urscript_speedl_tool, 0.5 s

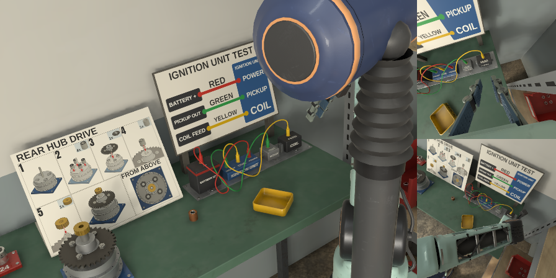R 258 674 1300, -25 88 40, 85 0 52, 27. Base. Camera 861, -6 49 87, 99 12 0

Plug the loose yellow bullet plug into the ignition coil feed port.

speedl(in_tool([-0.002, -0.001, -0.007, 0.00, 0.00, 0.00]), a=5)
rq_move(205)
set_base([0.000, 0.000, 0.000])
